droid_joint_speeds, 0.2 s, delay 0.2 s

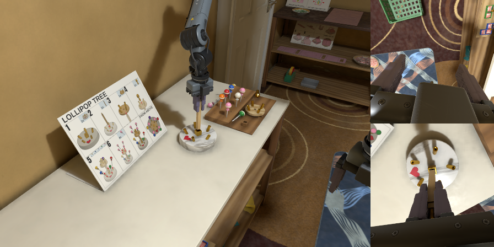R joints 39 57 -82 87 -52 -24 33, 361 -368 169, 0 -1 -100, -98 22 0, 13. L joints 18 2 2 84 7 -102 -9, 534 285 308, 0 0 -100, 0 -100 0, 94. Torso joints 741. Base. Camera 1113 354 814, -56 -60 -57, -73 68 1

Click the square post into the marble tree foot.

[-0.02, -0.04, -0.01, -0.08, 0.04, 0.01, -0.04, 1.00, 0.00, 0.00, 0.00, 0.00, 0.00, 0.00, 0.00, 0.00, 0.000, 0.000, 0.000, 0.00]
